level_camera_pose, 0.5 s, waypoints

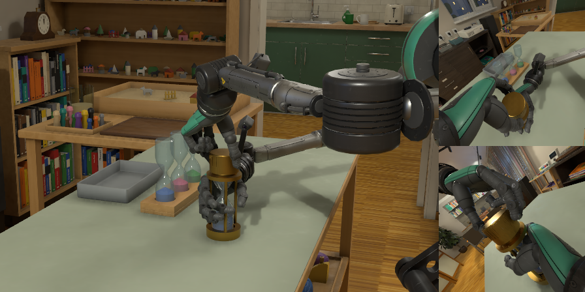R 29 398 1144, 35 23 -91, -93 -4 -37, 23, tips 15 30 122, 21 87 127, 3 48 125, -13 67 121, -28 71 108. L 13 318 1177, 31 93 21, 59 -2 -81, 59, tips 15 -10 125, 24 -83 126, 6 -84 125, -10 -40 64, -22 -39 57. Base. Camera 477, 0 24 97, 100 -1 0
R507600536535523409407496463023t500500500i500500500m500500500r500500500l500500500 L503580544531593521559498419059t500500500i500500500m500500500r500500500l500500500 B500500500

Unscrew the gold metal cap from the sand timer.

R508600536540523411409497458009t499505500i499500500m501493496r500499500 L503579544538593499499499400059r500500502l501499502
